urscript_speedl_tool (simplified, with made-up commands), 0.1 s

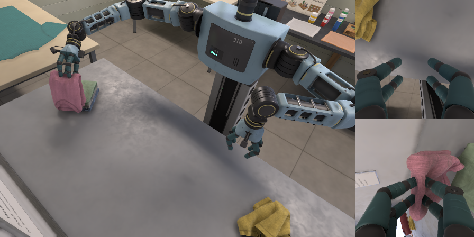R -418 598 745, -5 43 -90, 2 91 43, 1, tips 19 -1 126, 19 16 130, -19 15 130, -19 -3 130. L 276 621 441, 0 100 -1, -87 0 50, 44, tips 18 30 131, 19 -30 131, -19 -30 131, -19 31 131. Base. Camera 787, 6 74 67, 100 -9 0

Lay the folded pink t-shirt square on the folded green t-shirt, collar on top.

right: speedl(in_tool([-0.004, 0.018, -0.035, 0.00, 0.00, 0.00]), a=5)
right: rq_move(255)
right: set_thumb([0.000, 0.000, 0.000])
right: set_index([0.000, 0.000, 0.000])
right: set_middle([0.000, 0.000, 0.000])
right: set_ring([0.000, 0.000, 0.000])
left: speedl(in_tool([0.000, 0.000, 0.000, 0.00, 0.00, 0.00]), a=5)
left: rq_move(155)
left: set_thumb([0.000, 0.000, 0.000])
left: set_index([0.000, 0.000, 0.000])
left: set_middle([0.000, 0.000, 0.000])
left: set_ring([0.000, 0.000, 0.000])
set_base([0.000, 0.000, 0.00])
